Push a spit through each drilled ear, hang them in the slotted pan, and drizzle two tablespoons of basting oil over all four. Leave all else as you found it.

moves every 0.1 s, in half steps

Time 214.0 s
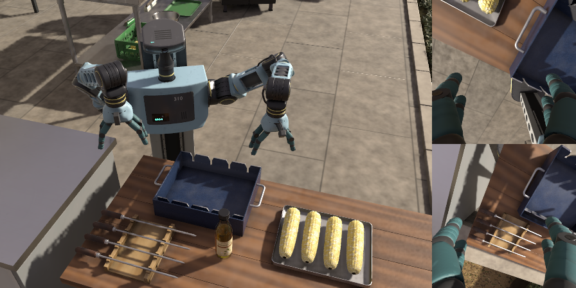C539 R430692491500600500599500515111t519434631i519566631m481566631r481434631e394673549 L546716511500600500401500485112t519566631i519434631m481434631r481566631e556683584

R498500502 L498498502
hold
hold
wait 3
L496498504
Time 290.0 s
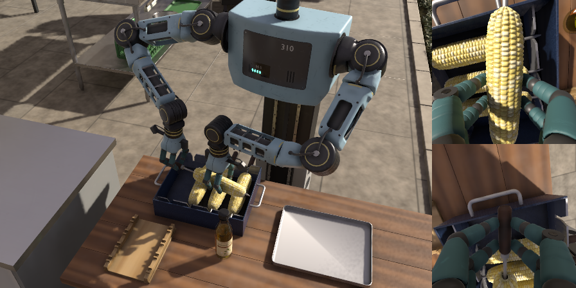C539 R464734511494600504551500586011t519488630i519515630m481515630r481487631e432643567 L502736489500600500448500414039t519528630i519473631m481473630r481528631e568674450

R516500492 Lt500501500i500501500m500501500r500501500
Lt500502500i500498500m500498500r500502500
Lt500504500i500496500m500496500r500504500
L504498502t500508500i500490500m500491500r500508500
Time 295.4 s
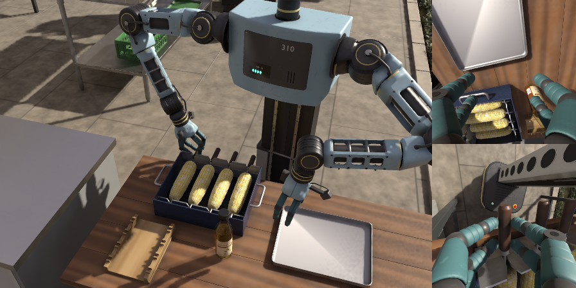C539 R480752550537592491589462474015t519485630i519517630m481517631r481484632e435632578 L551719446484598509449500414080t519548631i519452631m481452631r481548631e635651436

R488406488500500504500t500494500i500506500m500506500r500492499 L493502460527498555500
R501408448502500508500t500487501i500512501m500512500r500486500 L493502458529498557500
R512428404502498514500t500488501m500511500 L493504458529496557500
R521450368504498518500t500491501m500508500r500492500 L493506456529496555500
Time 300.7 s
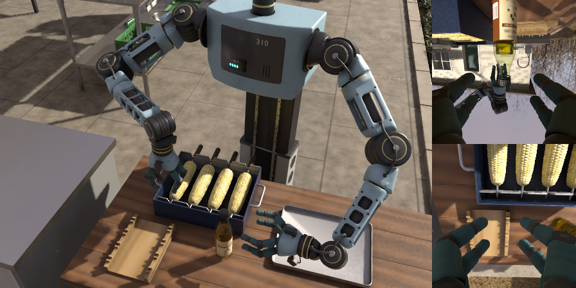C539 R461718468500600500597500474043t519470631i519530631m481530631r481470631e421657533 L526725431413512547452500412080t519548631i519452631m481452631r481548631e611671453

R459452353498498500500 L500528502
R489458352 L500528504
R545470371498496502500 L502530502
R596480398 L502530502
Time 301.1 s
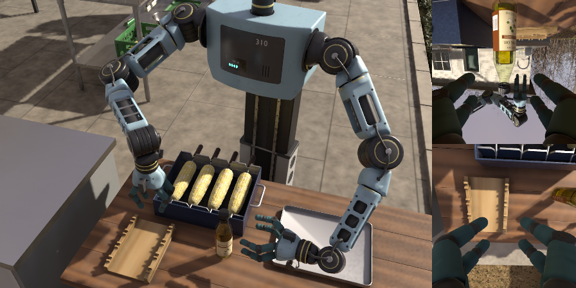C539 R457710443501600501597499475043t519470631i519530631m481530631r481470631e430653514 L525730431413512547452500412080t519548631i519452631m481452631r481548631e607673453

R637486441 L502530502
R659486475498498502500 L500528504500498500500
R666486501 L500528504
R664484515498498500500 L498528504
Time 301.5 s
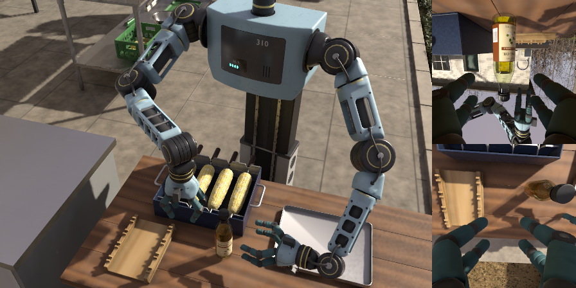C539 R482708435500600501597500476043t519470631i519530631m481530631r481470631e445653502 L526735430412512547453500412080t519548631i519452631m481452631r481548631e602676454

R642486519 L498524504
R612488516 L498520504
R568494511
hold
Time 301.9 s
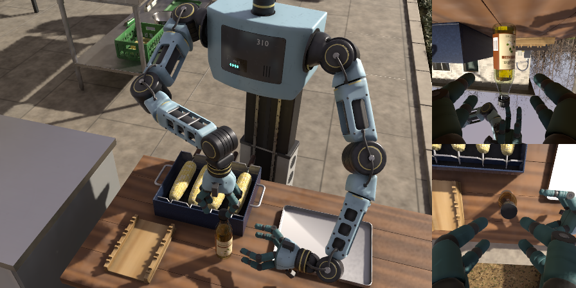C539 R503706437499600500597501477043t519470631i519530631m481530631r481470631e455654497 L526739431412512547453500412080t519548631i519452631m481452631r481548631e597678454

hold
hold
hold
hold
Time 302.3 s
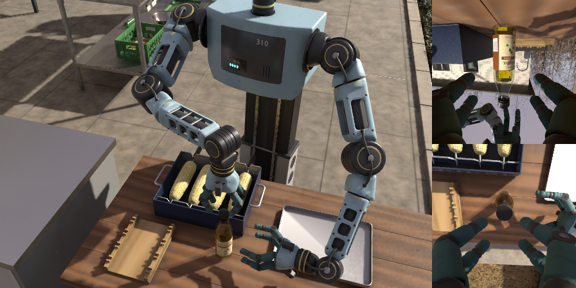C539 R504706437500600500597500477043t519470631i519530631m481530631r481470631e455654496 L525739431412512547453500412080t519548631i519452631m481452631r481548631e597678454

hold
R500502502 L472502517
R500508502 L443506533t500498500i500501500m500502500r500499500
R498512502 L419510544t500494500i500507500m500508500r500493500
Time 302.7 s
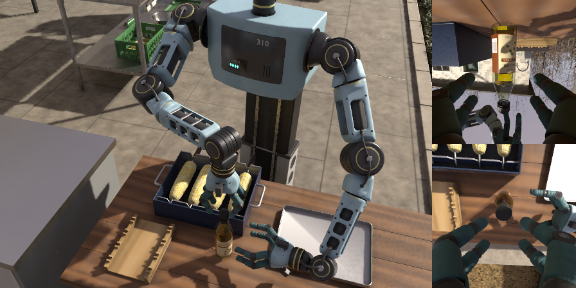C539 R504707437500600500597500477043t519470631i519530631m481530631r481470631e456654496 L520740433412512547453500412079t519547631i519452631m481453631r481548631e596678454

R498512504 L417510546500500498500i500504500m500505500r500495500
R498512504 L429508541i500504500m500504500r500496500
R500512504 L445506533t500491500i500512500m500513500r500488500
R500512502 L462504523500500500500t500496500i500504500m500504500r500496500
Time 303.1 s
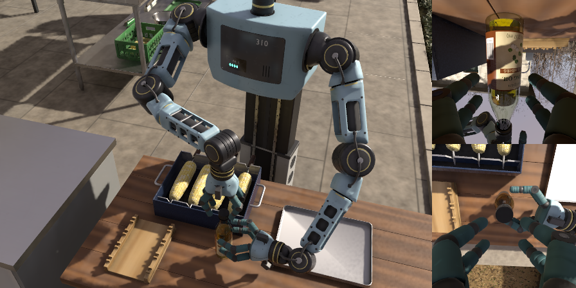C539 R504709437500600500597500477043t519470631i519530631m481530631r481470631e456655497 L508742440412512547453500412062t519539631i519461631m481462631r481539631e592681456

R500510502 L474502517t500490500i500514499m500514499r500486499
R500508502 Lt500501501i500499500m500497500r500502500
Lt500502500r500503500
Lt500504500
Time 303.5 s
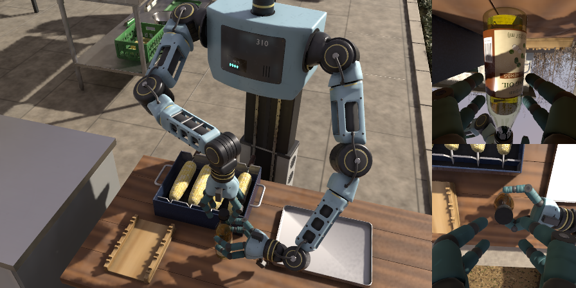C539 R504711437500600500597500477043t519470631i519530631m481530631r481470631e456655497 L506742441413512547453500412059t519538631i519463631m481463631r481537631e590682457

Lt500495500i500505500m500505500r500495500
Lt500495500i500505500m500505500r500495500
Lt500495500m500505500r500495500
Lt500495500i500505500m500505500r500495500
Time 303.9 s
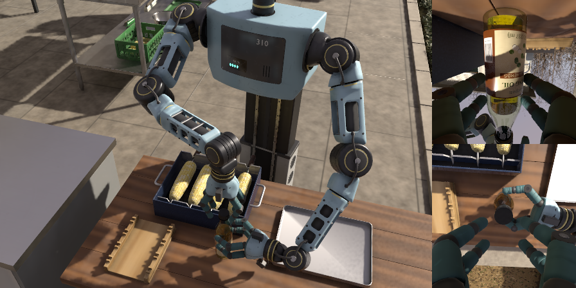C539 R504711437500600500597500477043t519470631i519530631m481530631r481470631e456655497 L506742441412512547453500412050t519533631i519467631m481467631r481533631e590682457

Lt500495500i500505500m500505500r500495500
Lt500495500i500505500m500505500r500495500
Lt500495499i500509498m500509498r500492498
Lt500483495i500527491m500527492r500474492
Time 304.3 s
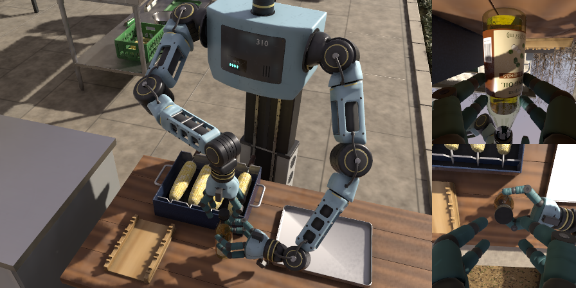C539 R504711437500600500597500477043t519470631i519530631m481530631r481470631e456655497 L506742441412512547453500412045t519530631i519469631m481469631r481530631e590682457

Lt500472490i500542481m500542482r500459482
Lt500469488i500546477m500545477r500456478
Lt500470488m500545477
hold
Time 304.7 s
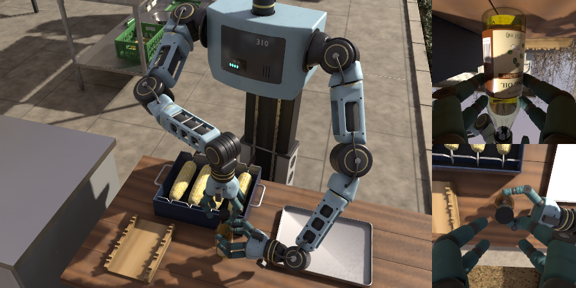C539 R504711437500600500597500477043t519470631i519530631m481530631r481470631e456655497 L506742441412512547453500412042t519528630i519470631m481470631r481528631e590682457

hold
Lt500471489
R498498504
L498498504
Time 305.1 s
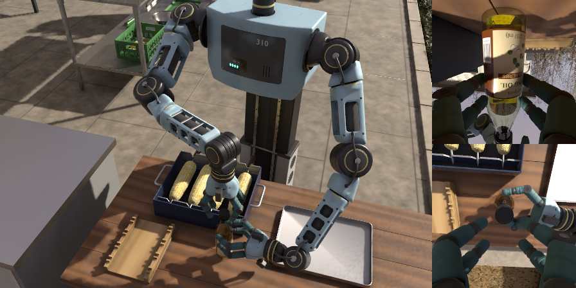C539 R504711437500600500597500477043t519470631i519530631m481530631r481470631e456655497 L506742441412512547453500412042t519528630i519470631m481470631r481528631e590682457

hold
R498498504
hold
hold
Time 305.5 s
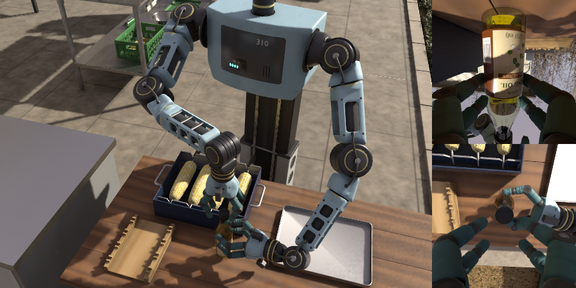C539 R504711437500600500597500477043t519470631i519530631m481530631r481470631e456655497 L506742441412512547453500412042t519528630i519470631m481470631r481528631e590682457

R500512504
R500524504
R500534504500498500500
R498534504t500501500r500501500
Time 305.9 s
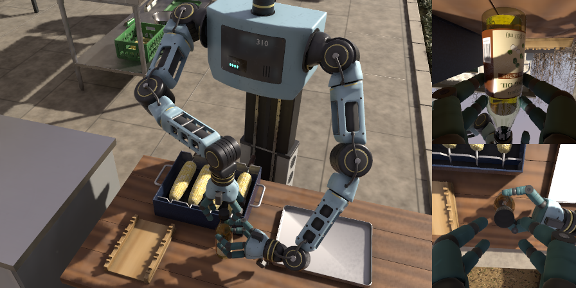C539 R504715437500600500597500477043t519470631i519530631m481530631r481470631e457657497 L506742441412512547453500412042t519528630i519470631m481470631r481528631e590682457

R498528504t500506499i500491499m500491499r500510498
R500520504500500500500t500503500i500497500m500498500r500503500
R500510504t500508498i500488497m500488497r500512497
Rt500499500i500502500m500502500r500498500
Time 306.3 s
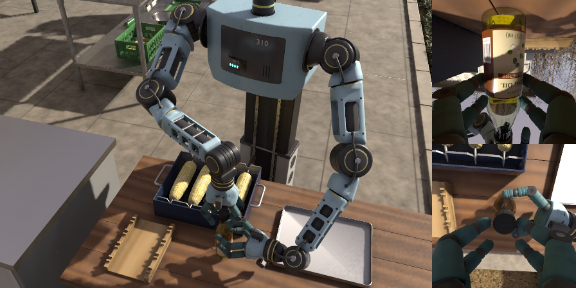C539 R504718437500600501597500478030t519477630i519523630m481522630r481478630e458658498 L506742441412512547453500412042t519528630i519470631m481470631r481528631e590682457

hold
Rt500503501i500503501m500498501r500502501
Rt500504501i500501501m500497501r500503501
Ri500501501 L498498504
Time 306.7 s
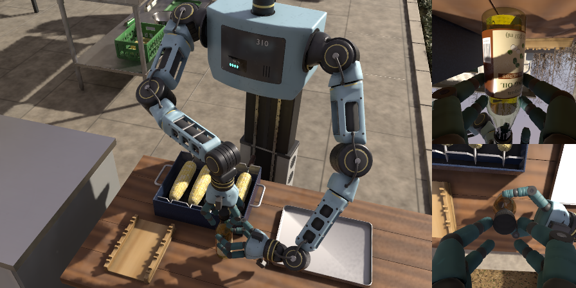C539 R504718437500600501597500477032t519478631i519526631m481522631r481479631e458658498 L506742441412512547453500412042t519528630i519470631m481470631r481528631e590682457

Rt500505500m500496500r500504500
Rt500506500m500495500r500505500
Rt500501500r500505500
Rm500496500r500505500
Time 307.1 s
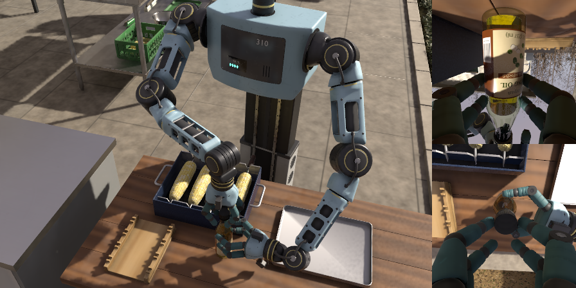C539 R504718437500600501597500478031t519480632i519527631m481518631r481483631e457658498 L506742441412512547453500412042t519528630i519470631m481470631r481528631e590682457

Rt500499499m500496500r500505500
Rm500496500r500505500
Rm500496500r500505500
Rm500496500r500505500
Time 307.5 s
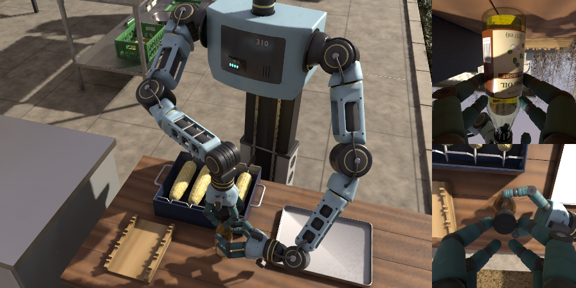C539 R504718437500600501597500478032t519479631i519527631m481513631r481489631e458658498 L506742441412512547453500412042t519528630i519470631m481470631r481528631e590682457

Rm500496500r500505500
Rm500496500r500505500
Rm500496500r500505500
Rm500496500
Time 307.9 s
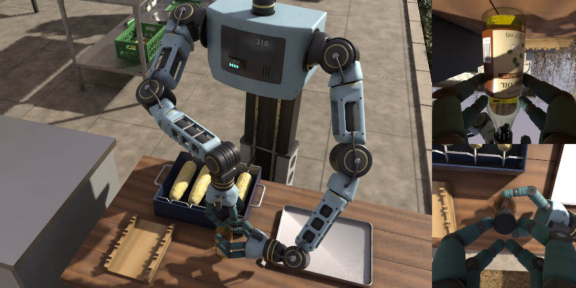C539 R504718437500600501597500478032t519479631i519527631m481509631r481494631e458658498 L506742441412512547453500412042t519528630i519470631m481470631r481528631e590682457

Rm500496500
Rt500504499i500493499m500495498r500505498
Rt500513495i500479493m500482490r500519489
Rt500523490i500465484m500470479r500532477
Rt500528485i500459476m500463469r500538467
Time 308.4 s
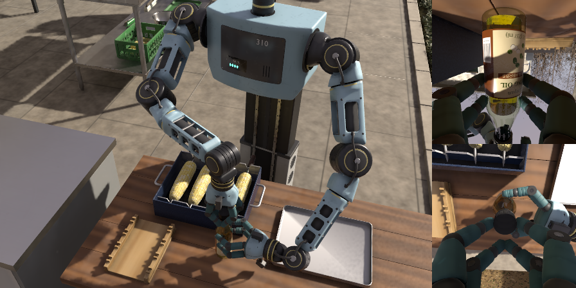C539 R504718437500600501597500477024t519481630i519522630m481506630r481496630e458658498 L506742441412512547453500412042t519528630i519470631m481470631r481528631e590682457

hold
Rt500527486m500463470
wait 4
R500496504
hold
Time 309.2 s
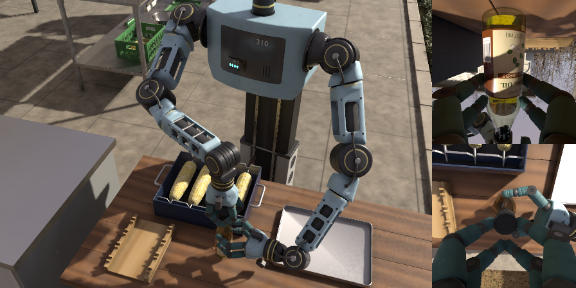C539 R504719437500600500597500477023t519482629i519522630m481506630r481497630e457658498 L506742441412512547453500412042t519528630i519470631m481470631r481528631e590682457

hold
R504496502500480500500
R506496502500460500500
R510496502500438500500
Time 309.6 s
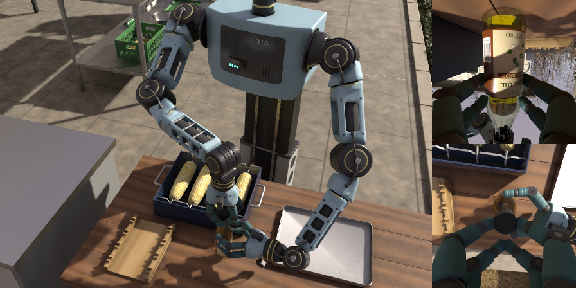C539 R504718437500600500599500486023t519482629i519522630m481506630r481497630e458658497 L506742441412512547453500412042t519528630i519470631m481470631r481528631e591682457

R514494504500424500500
R516494506500408500500
R516494510500394500500
R516494514500380500500
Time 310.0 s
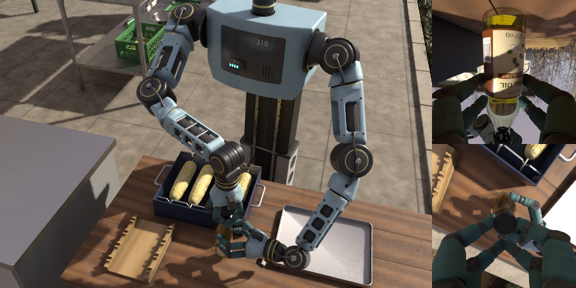C539 R507718437500600500594500535023t520482629i519521630m481506630r481497630e458656496 L506742441412512546454500411042t518528630i519470631m481470631r481528630e591682457

R516494516500372500500
R514494520502368500500
R510494522502368500500
R506494524502368500500
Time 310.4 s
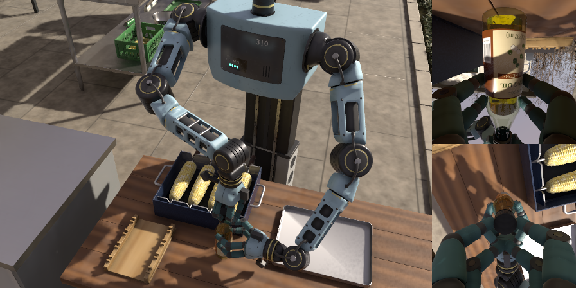C539 R509718439500600500544500590023t519482629i519522630m481506630r481497630e458653495 L506742441412512547453500412042t518528630i519470631m481470631r481528630e591682457

R502494524500368500500
R500494524500368500500
R496494524500368500500
R490494524500368500500i501460476
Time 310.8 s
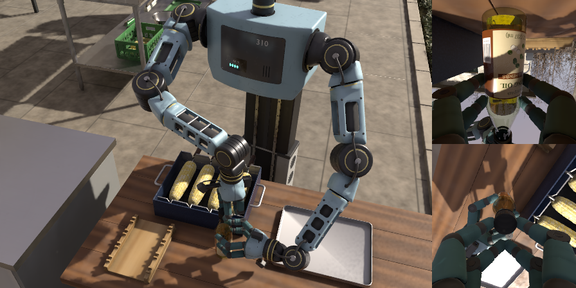C539 R510718443500600500468500595023t519482629i519522630m481506630r481497630e455650495 L506742441412513547453500412042t518528630i519470631m481470631r481528630e591682457

R486494522500368500500
R484494518500368500500
R482494514500368500500
R480494510500368500500
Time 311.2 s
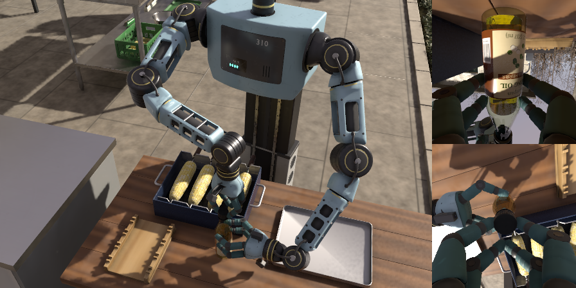C539 R507718446500600500411500545023t519482629i519522630m481506630r481497630e451647495 L506742441412513547453500412042t519528630i519470631m481470631r481528630e591681457

R478494508500366500500
R478496504500366500500i501460476
R478492500500368500500i501460476
R480492494500368500500i501460476
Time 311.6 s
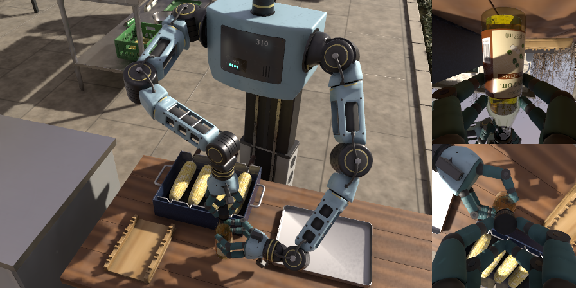C539 R504718446500600501405500468023t519482629i519522630m481506630r481497630e449644496 L506742441412513547453500412042t519528630i519470631m481470631r481528630e591681457

R482492490500368498500i501460476
R484492488500368498500i501460476
R488492486500368498500i501460476
R492494484498368498500i501460475
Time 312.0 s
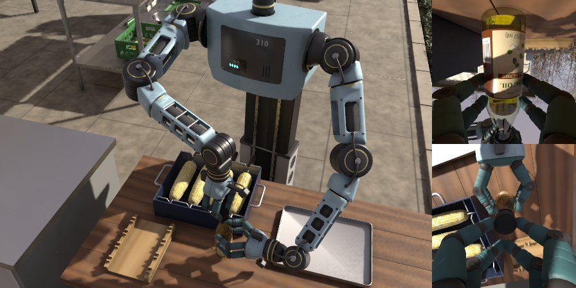C539 R501717444500600501454501411023t519482629i519522630m481506630r481497630e449642495 L506742441412512547453501412042t519528630i519470631m481470631r481528630e591681457

R494492482498370498500i502460475
R498490486500390498500i502460476 Lt500472490i500546476m500545476r500458479
R500488490500418500500i502460475
R500494496500452500500t499526487i502460475
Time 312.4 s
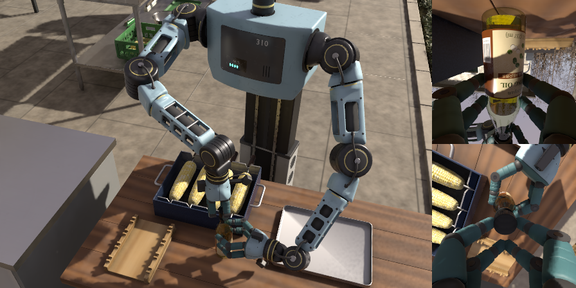C539 R501716441500600501520501402023t519482629i519522630m481506630r481497630e450640494 L506742441412512547453501412042t519528630i519470631m481470631r481528630e590682457

Ri502460475
Ri502460475
Ri502460475
Ri502460475
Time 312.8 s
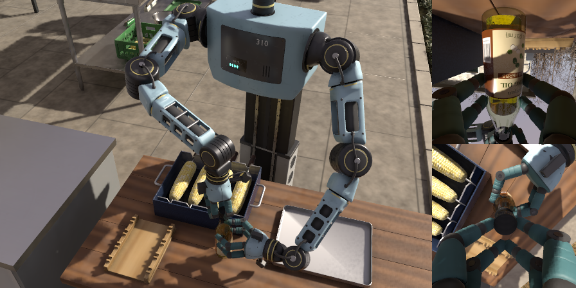C539 R501716440500600501529501404023t518482629i519522630m481506630r481497630e450640494 L506742441412512547453500412042t519528630i519470631m481470631r481528630e590682457

R500498504i502460475
R498488504i502460475
R490476504500502500500i502460475
R450464503500514500500i502460475
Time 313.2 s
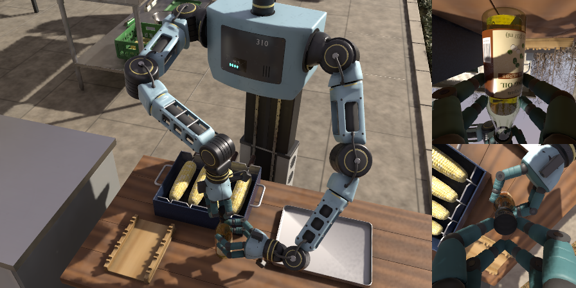C539 R500715440500600501529501404023t518482629i519522630m481506630r481497630e450639494 L506742441412512547453500412042t519528630i519470631m481470631r481528630e590682457

R404462506500526500500i501460475 L500494502
R366462507500536500500i501460475 L500476502
R350466509500542500500i501460475 L498452504
R346468511500544500500i501460475 L498418510498502498500
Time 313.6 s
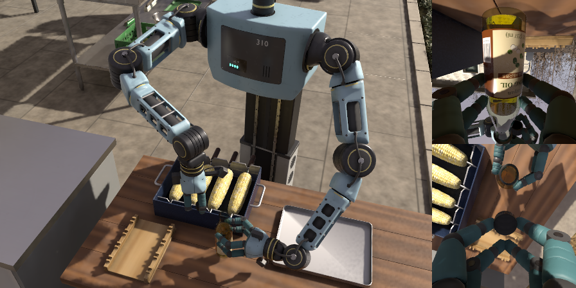C539 R481708441500600500511500401023t518482629i519522630m481506630r481497630e437635501 L506739441412513547453500412042t519528630i519470631m481470631r481528630e594681456

R350470509500544500500i501460475 L502396520494504496500
R368472509500538502500i501460475 L507398550482512490500
R396478508500530502500i501460475 L510416580470518481500
R436486507500518502500i501460475 L508442602460524475500
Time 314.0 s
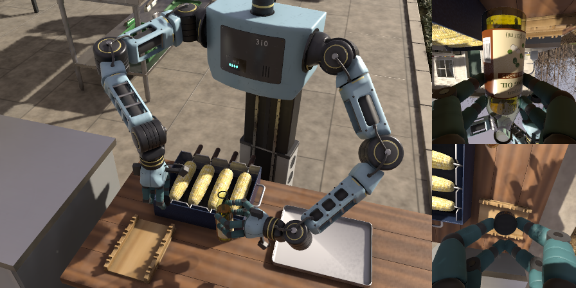C539 R458704442500600500488500401023t518482629i519522630m481506630r481497630e427633510 L506724448416522550448496414042t519528630i519470631m481470631r481528630e609672453

L504460610457526471500
R492498502 L494472606457530471500
L484478600459532471500e477450450
L470484587461534471500
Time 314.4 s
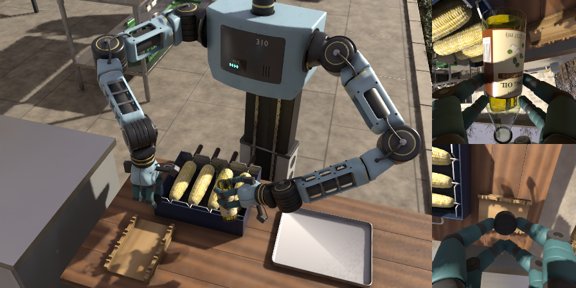C539 R454703442500600500484500401023t518482629i519522630m481506630r481497630e426632511 L506719466431549553434486426042t519528630i519470631m481470631r481528630e614662447

L458488579461534471500
L445494569461536469500
L433496559463536469500
R500498504 L419502548463538467500
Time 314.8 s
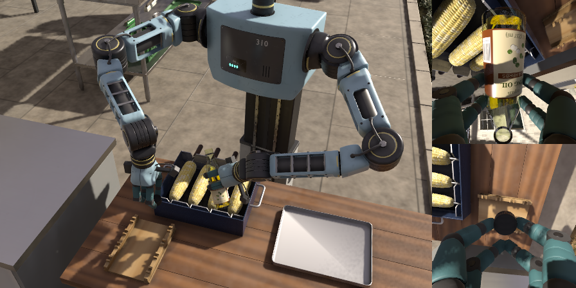C539 R454703442500600501484500401023t518482629i519522630m481506630r481497630e426632511 L498719478452571552418484445042t519528630i519470631m481470631r481528630e597658438

L409506538465538469500
L397510532467540469500
L391512526469540469500
L402510522475534471500
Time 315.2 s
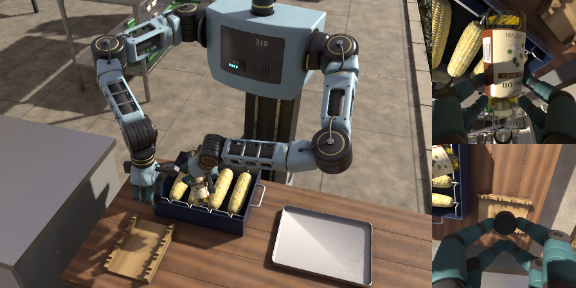C539 R454703442500600501484500401023t518482629i519522630m481506630r481497630e426632511 L482722483479587544405493469042t519528630i519470631m481470631r481528630e566657438

L422506518478528478500
L454502513
L480498508494508496500
hold
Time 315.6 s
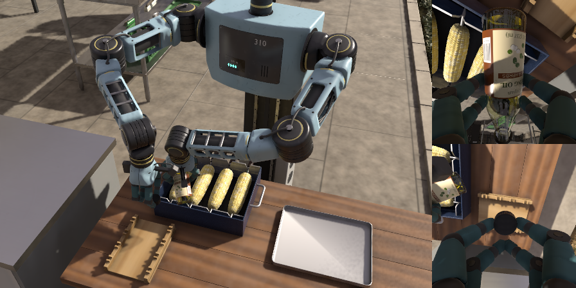C539 R454703442500600500484500401023t518482629i519522630m481506630r481497630e426632511 L471723485494592538402501481042t519528630i519470631m481470631r481528630e548655445

hold
hold
hold
hold
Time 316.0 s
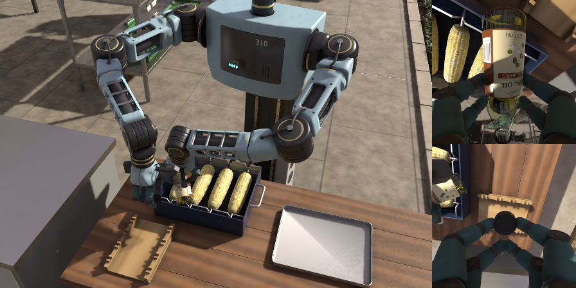C539 R454703442500600500484500401023t518482629i519522630m481506630r481497630e426632511 L472723485493592538402500482042t519528630i519470631m481470631r481528630e548655445

L504498500
L506498500
hold
hold
